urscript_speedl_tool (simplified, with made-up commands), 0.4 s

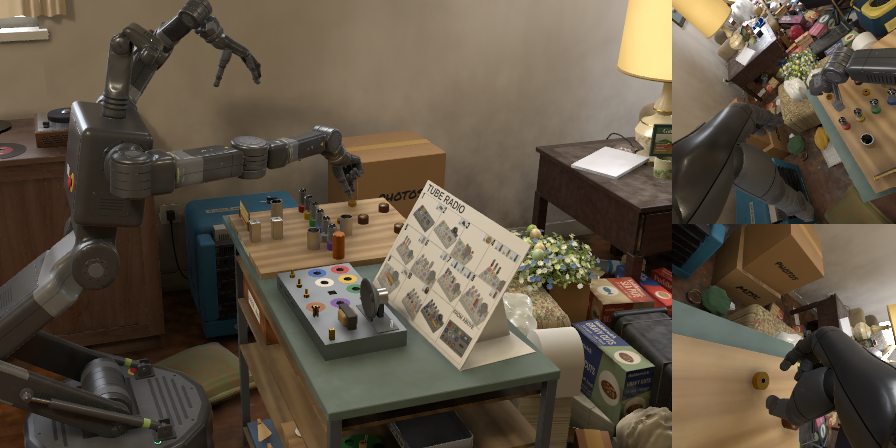R 51 934 2454, 35 93 -8, 20 1 98, 21, tips 15 22 125, 15 72 126, 6 44 75, -10 40 66, -21 39 60. L -275 602 2438, 0 100 0, -93 0 -36, 96, tips 15 12 123, 21 -106 124, 4 -106 125, -13 -107 122, -28 -104 102. Base. Camera 1006, 0 39 92, 100 -1 0

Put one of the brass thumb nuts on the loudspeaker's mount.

right: speedl(in_tool([0.021, 0.010, 0.034, -0.03, -0.02, -0.01]), a=5)
right: rq_move(197)
right: set_thumb([0.000, 0.000, 0.000])
right: set_index([0.000, 0.000, 0.000])
right: set_middle([0.000, 0.000, 0.000])
right: set_ring([0.000, 0.000, 0.000])
right: set_little([0.000, 0.000, 0.000])
left: speedl(in_tool([0.000, 0.000, 0.000, 0.00, 0.01, 0.00]), a=5)
left: rq_move(0)
left: set_thumb([0.000, 0.000, 0.000])
left: set_index([0.000, 0.000, 0.000])
left: set_middle([0.000, 0.000, 0.000])
left: set_ring([0.000, 0.000, 0.000])
left: set_little([0.000, 0.000, 0.000])
set_base([0.000, 0.000, 0.000])
